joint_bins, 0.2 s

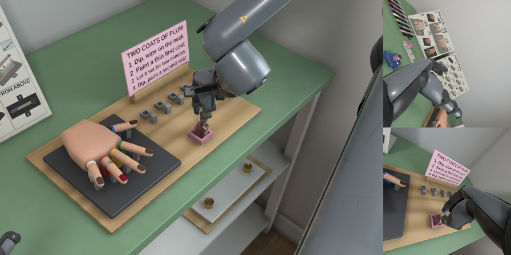R joints 103 93 -135 129 -142 63 -57, 413 -359 85, 4 -2 -100, 70 -71 4, 8, tips 17 33 124, 24 57 124, 6 58 124, -14 43 56. L joints -34 23 0 130 -88 22 -142, 441 168 267, 48 -86 15, -86 -43 28, 96, tips 17 13 122, 29 -106 123, 6 -107 125, -18 -107 121. Torso joints 683. Base. Camera 133 280 702, 31 -65 -69, -87 -49 8

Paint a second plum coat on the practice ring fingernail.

128 128 128 128 128 128 128 0 128 128 128 128 128 128 128 128 128 128 128 128 128 128 128 128 128 128 128 255 128 128 128 128 128 128 128 128 128 128 128 128 128 128 128 128
